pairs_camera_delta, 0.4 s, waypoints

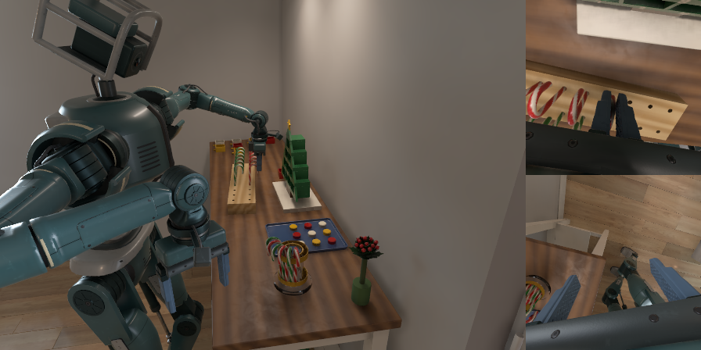R -117 211 619, 3 92 40, -80 26 -54, 96. L -16 -32 1443, -1 91 40, 4 40 -91, 8. Base. Camera 679, -3 -92 -40

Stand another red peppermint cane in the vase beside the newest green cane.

R: position x=+0 y=+0 z=+1 rotation rx=-0.6 ry=+0.2 rz=-0.5 | L: position x=+0 y=-10 z=-5 rotation rx=+0.0 ry=+0.1 rz=-0.2 grip=-3 | base forward=+0 left=+0 turn_left=+0.0
